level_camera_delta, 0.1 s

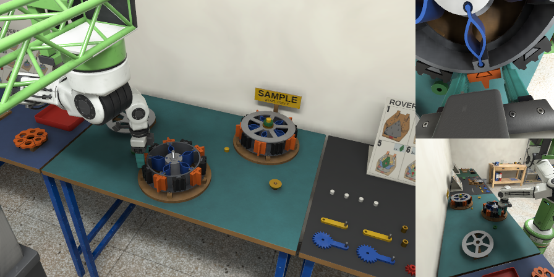R -237 906 1068, 0 100 0, -7 0 -100, 54. Base. Camera 984, 0 60 80, 100 0 0

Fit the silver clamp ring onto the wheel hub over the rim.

R500496500500500500506 B500500500
